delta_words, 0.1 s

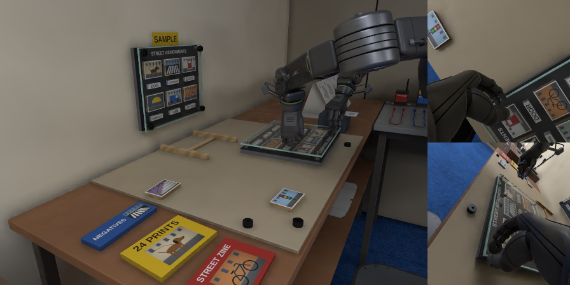R 469 335 1161, 1 100 0, -75 1 -66, 28, tips 12 20 104, 20 60 105, 5 61 105, -8 34 48, -18 34 44. L 227 294 910, 31 61 73, 19 -79 58, 14, tips 13 -26 104, 20 -52 105, 6 -53 106, -8 -34 55, -18 -33 50. Base. Camera 394, -1 32 95, 100 2 0

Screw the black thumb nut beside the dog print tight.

R left 2 up 2 away 1 ccw 23 open 5t501497500i500502500m500501500r500499504l500499505 Lt500500500i500500500m500500500r500500500l500500500 B500500500
